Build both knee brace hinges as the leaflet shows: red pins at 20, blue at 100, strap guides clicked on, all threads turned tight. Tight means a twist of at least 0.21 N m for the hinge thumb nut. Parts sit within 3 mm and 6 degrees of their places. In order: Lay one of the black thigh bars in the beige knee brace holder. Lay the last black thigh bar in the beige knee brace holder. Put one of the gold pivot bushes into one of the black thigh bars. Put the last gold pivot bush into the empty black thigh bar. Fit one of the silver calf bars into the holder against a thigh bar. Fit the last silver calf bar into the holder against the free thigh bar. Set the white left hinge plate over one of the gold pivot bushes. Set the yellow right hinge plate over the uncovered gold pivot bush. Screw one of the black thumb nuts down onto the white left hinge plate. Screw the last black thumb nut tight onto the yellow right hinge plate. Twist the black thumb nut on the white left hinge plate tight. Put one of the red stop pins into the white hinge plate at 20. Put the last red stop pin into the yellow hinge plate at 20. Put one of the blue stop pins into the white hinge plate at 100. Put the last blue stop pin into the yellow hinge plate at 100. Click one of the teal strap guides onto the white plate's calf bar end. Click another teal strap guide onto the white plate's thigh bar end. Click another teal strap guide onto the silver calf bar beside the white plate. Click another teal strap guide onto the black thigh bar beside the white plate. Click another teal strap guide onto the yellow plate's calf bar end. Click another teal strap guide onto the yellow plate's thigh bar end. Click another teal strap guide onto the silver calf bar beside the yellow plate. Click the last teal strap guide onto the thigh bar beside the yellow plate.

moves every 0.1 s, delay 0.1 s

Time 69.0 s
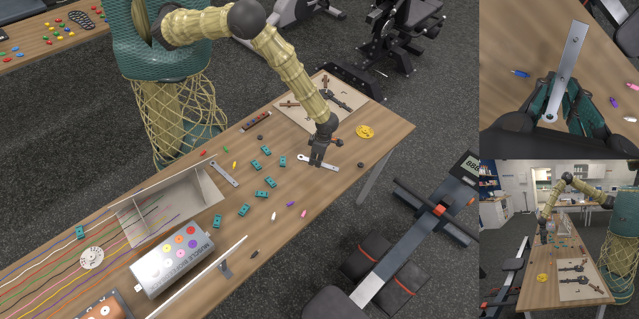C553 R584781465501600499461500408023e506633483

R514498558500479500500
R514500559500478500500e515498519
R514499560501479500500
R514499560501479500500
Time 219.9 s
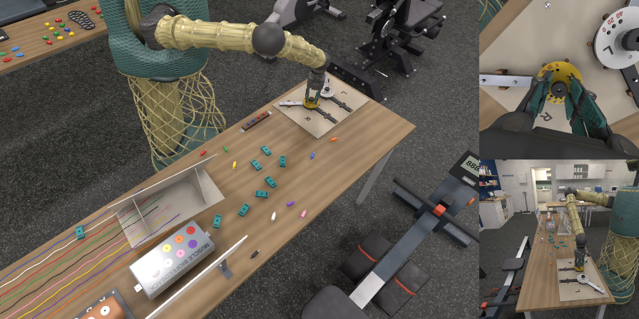C553 R596793573500600500599500488033e526664506

R500500500500449500500e497511490
R500500501500448500500
R500501500500448500500e498512492
R500499500500460500486
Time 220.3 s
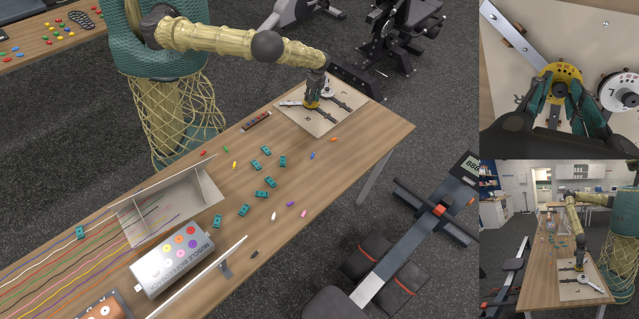C553 R596793573500600499578500562033e525670502

R499500500500480500500
R500500501500505500500e501492505
R500500500500532500500e502487509
R500500500500548500500
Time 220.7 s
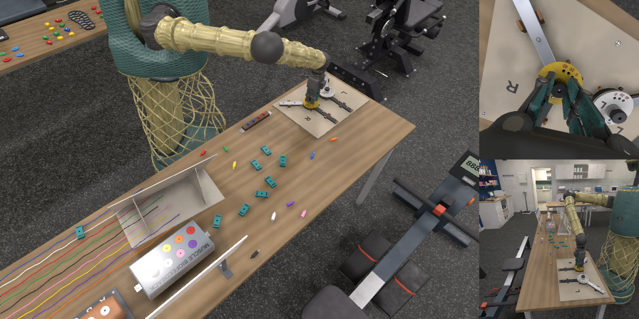C553 R596793573500600499568500573024e525670502

R500500500500553500492e502488509
R500501500500553500504
R499501500501554500500e502489509
R498501499500555501500
